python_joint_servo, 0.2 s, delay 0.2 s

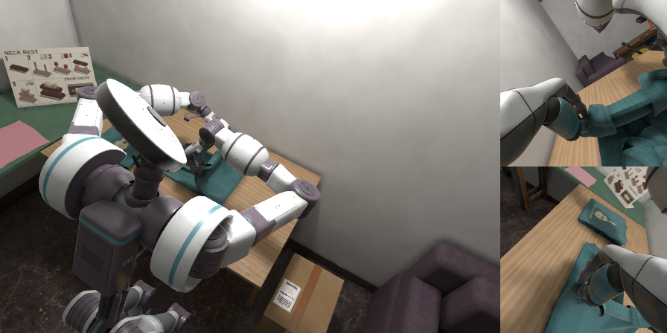R joints 94 21 -81 110 73 -78 1, 538 129 933, -3 -30 -95, 8 95 -30, 0, tips 22 51 152, 32 70 155, 6 68 153. L joints 96 49 -85 86 128 -50 -68, 753 132 936, 4 -29 -96, -11 95 -29, 3, tips 23 -50 151, 30 -74 155, 6 -73 155. Torso joints 477. Base. Camera -288 -416 2027, 65 24 -72, 48 -86 15
right.servo_j([1.636, 0.372, -1.422, 1.923, 1.275, -1.358, 0.023])
right.gripper.move(0.000)
right.move_thumb(0.022, 0.051, 0.152)
right.move_index(0.032, 0.070, 0.155)
right.move_middle(0.006, 0.068, 0.153)
left.servo_j([1.677, 0.853, -1.478, 1.509, 2.242, -0.868, -1.189])
left.gripper.move(0.003)
left.move_thumb(0.023, -0.050, 0.151)
left.move_index(0.030, -0.074, 0.155)
left.move_middle(0.006, -0.073, 0.155)
torso.move(0.477)
base.move(0.000, 0.000, 0.000)

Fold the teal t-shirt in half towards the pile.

right.servo_j([1.636, 0.307, -1.435, 1.873, 1.263, -1.366, 0.029])
right.move_thumb(0.025, 0.074, 0.142)
right.move_index(0.030, 0.052, 0.147)
right.move_middle(0.006, 0.063, 0.151)
left.servo_j([1.642, 0.878, -1.442, 1.481, 2.270, -0.914, -1.256])
left.gripper.move(0.000)
left.move_thumb(0.024, -0.071, 0.143)
left.move_index(0.029, -0.055, 0.147)
left.move_middle(0.006, -0.064, 0.150)
torso.move(0.479)
